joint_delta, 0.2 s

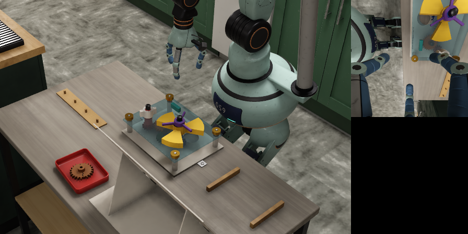R joints 6 -21 136 2 54 22, 234 -24 195, 0 1 -100, 87 -49 -1, 90, tips 0 -53 146, 46 26 146, -46 27 147. Torso joints 165. Base. Camera 1171 1030 1115, -51 -59 -63, -77 64 2

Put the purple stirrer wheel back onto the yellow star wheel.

R510499506498499491501t500500500i500500500m500500500 B500500500
